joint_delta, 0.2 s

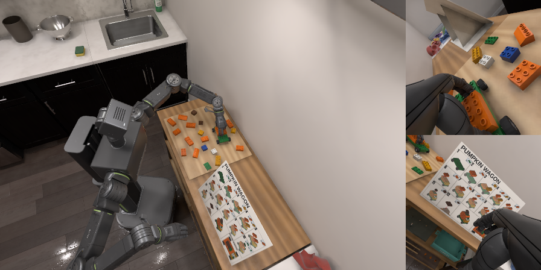R joints 123 99 -91 131 -79 80 -170, 360 -339 1061, 0 0 -100, 91 42 0, 81, tips 13 -10 103, 18 89 104, 3 90 105, -11 90 102, -24 88 86. L joints 102 65 -118 83 134 -55 -70, 528 336 877, 1 -1 -100, -37 93 -1, 61, tips 12 -3 104, 20 -76 105, 6 -76 105, -9 -36 47, -18 -35 43. Torso joints 650. Base. Camera 480 -497 2068, -4 55 -83, 99 10 2

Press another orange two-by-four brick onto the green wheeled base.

R501501501501501501500500t500500500 L500502502502500499501503t500502500i500498500m500498500r500501500l500500500 B500500500
